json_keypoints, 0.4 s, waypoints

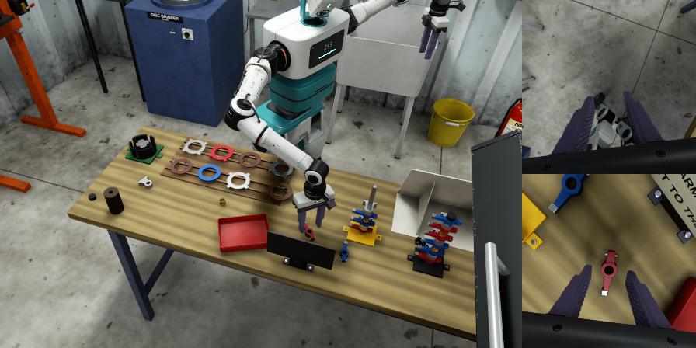R 479 -448 48, 0 0 -100, -41 -91 0, 54. L 361 399 338, 0 0 -100, 79 -61 0, 45. Base. Camera 995 -1209 1186, -50 51 -70, 71 71 0
{"right": {"points": [478.8, -447.5, 167.6, 494.1, -414.0, 47.6, 463.8, -481.5, 47.7]}, "left": {"points": [360.6, 399.0, 458.5, 386.5, 378.7, 338.5, 334.8, 418.7, 338.4]}, "base": [0.0, 0.0, 0.000]}

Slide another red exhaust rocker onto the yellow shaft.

{"right": {"points": [480.7, -448.4, 142.5, 496.0, -415.1, 22.4, 465.2, -482.3, 22.6]}, "left": {"points": [360.7, 399.3, 458.3, 386.4, 379.0, 338.3, 334.8, 419.0, 338.2]}}
